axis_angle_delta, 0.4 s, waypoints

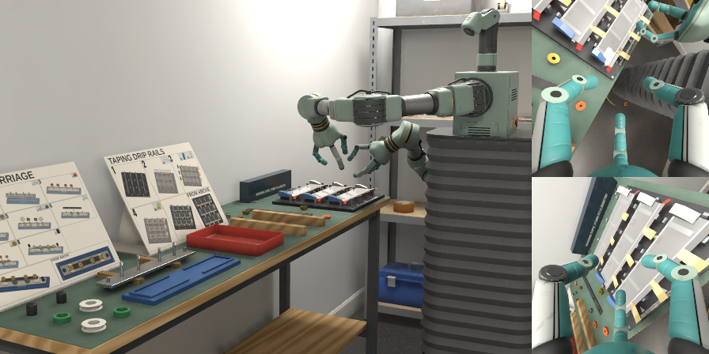R 478 -18 120, 81 -4 -59, -59 3 -81, 69, tips 0 -43 147, 37 21 147, -37 22 146. L 474 219 181, -16 -58 -80, -36 -72 59, 73, tips 0 45 147, 40 -20 147, -37 -22 146. Base. Camera -338 2470 505, 43 -89 -16, -90 -43 0

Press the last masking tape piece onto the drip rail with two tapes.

right position: 6.8 -9.5 4.3; rotation: 0.06 -0.31 0.95 0.5; gripper: 7.0; thumb: 0.0 0.0 0.0; index: 0.0 0.0 0.0; middle: 0.0 0.0 0.0
left position: -0.1 0.7 0.6; rotation: -0.39 0.49 -0.78 0.4; gripper: 7.2; thumb: 0.0 -0.1 0.0; index: -0.1 0.0 0.0; middle: 0.1 0.0 0.0
base: 0.0 0.0 0.0
